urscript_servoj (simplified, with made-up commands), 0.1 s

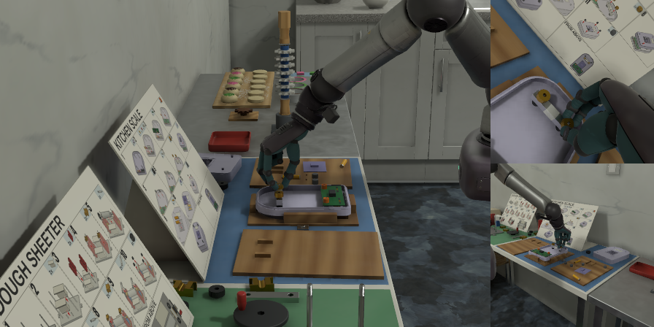R joints -59 53 -63 113 -73 -50 82, 528 144 54, 0 -1 -100, 84 54 0, 7, tips 17 37 123, 23 60 125, 5 58 124, -10 40 59, -21 40 54. Torso joints 638. Base. Camera 60 1636 641, 33 -89 -33, -94 -34 -2
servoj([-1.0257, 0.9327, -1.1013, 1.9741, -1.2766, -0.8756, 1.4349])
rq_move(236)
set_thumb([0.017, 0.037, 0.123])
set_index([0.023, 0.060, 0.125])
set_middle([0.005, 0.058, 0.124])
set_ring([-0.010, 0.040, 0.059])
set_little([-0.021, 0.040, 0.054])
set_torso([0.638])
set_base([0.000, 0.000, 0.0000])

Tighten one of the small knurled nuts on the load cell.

servoj([-1.0268, 0.9306, -1.0997, 1.9739, -1.2792, -0.8740, 1.4490])
rq_move(255)
set_thumb([0.017, 0.063, 0.111])
set_index([0.021, 0.046, 0.119])
set_middle([0.005, 0.048, 0.120])
set_ring([-0.010, 0.041, 0.056])
set_little([-0.021, 0.041, 0.052])
